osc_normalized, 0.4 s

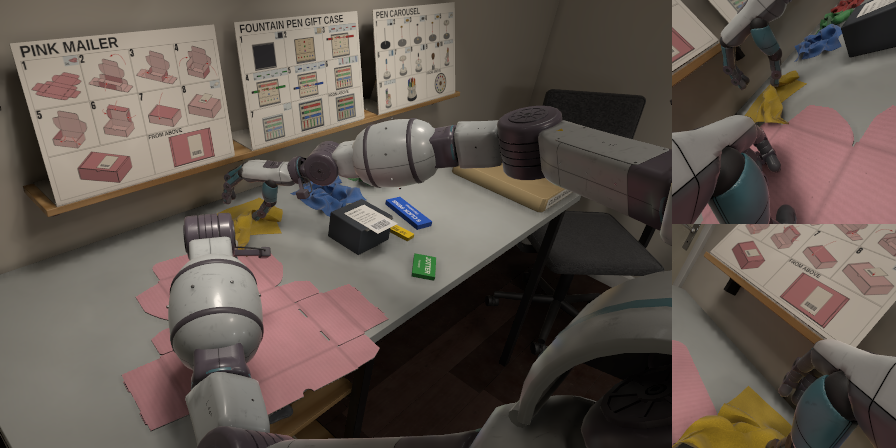R 1030 -197 79, 38 15 -91, 81 42 41, 58, tips 21 19 153, 30 97 154, 5 97 155. L 875 -27 1, 3 -2 -100, -79 61 -4, 29, tips 24 -23 132, 25 -92 135, 8 -54 93. Base. Camera 109 525 763, 55 -65 -52, -72 -69 10

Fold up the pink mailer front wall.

[-0.043, 0.048, 0.005, -0.045, 0.065, 0.173, 0.02, 0.000, 0.000, 0.000, 0.000, 0.000, 0.000, 0.000, 0.000, 0.000, 0.000, 0.000, 0.000, 0.000, 0.000, 0.000, 0.34, 0.011, 0.017, 0.003, 0.000, 0.000, 0.000, 0.000, 0.000, 0.000, 0.000, 0.000, 0.000]
